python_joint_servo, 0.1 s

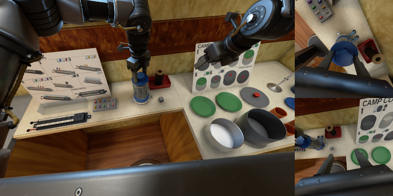R joints 143 45 -122 136 -62 4 -16, 474 -267 310, 46 11 -88, 23 -97 0, 66. L joints 113 -5 -113 79 -70 28 43, 544 -4 197, 0 0 -100, 76 -64 0, 62. Torso joints 788. Base. Head -5 54. Camera 123 -6 593, 58 -5 -81, -8 -100 0
right.servo_j([2.498, 0.784, -2.132, 2.365, -1.082, 0.068, -0.271])
right.gripper.move(0.066)
left.servo_j([1.980, -0.081, -1.977, 1.375, -1.218, 0.483, 0.758])
left.gripper.move(0.062)
torso.move(0.788)
base.move(0.000, 0.000, 0.000)
head.move(-0.080, 0.949)

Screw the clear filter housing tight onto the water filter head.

right.servo_j([2.499, 0.784, -2.132, 2.364, -1.082, 0.069, -0.272])
left.servo_j([1.972, -0.080, -1.962, 1.364, -1.238, 0.477, 1.286])
